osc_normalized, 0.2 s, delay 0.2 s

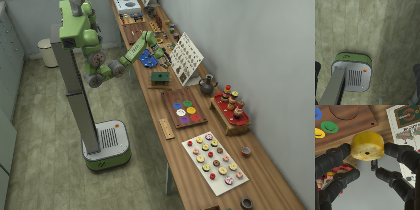R 585 -133 1120, 52 -25 -82, 44 90 0, 37, tips 19 -26 147, 18 27 147, -18 18 145, -18 -19 145. L 96 751 1008, 0 0 -100, 100 10 0, 126, tips 18 74 147, 18 -74 147, -18 -74 147, -18 74 147. Base. Camera 103 -1496 2141, 20 68 -71, 96 -28 0

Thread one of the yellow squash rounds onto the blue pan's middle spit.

[0.002, 0.001, -0.001, 0.000, 0.000, 0.000, 0.64, 0.000, 0.000, 0.000, 0.000, 0.000, 0.000, 0.000, 0.000, 0.000, 0.000, 0.000, 0.000, 0.000, 0.000, 0.000, 0.000, 0.000, 0.000, -1.00, 0.000, 0.000, 0.000, 0.000, 0.000, 0.000, 0.000, 0.000, 0.000, 0.000, 0.000, 0.000, -0.002, 0.280, -0.001]
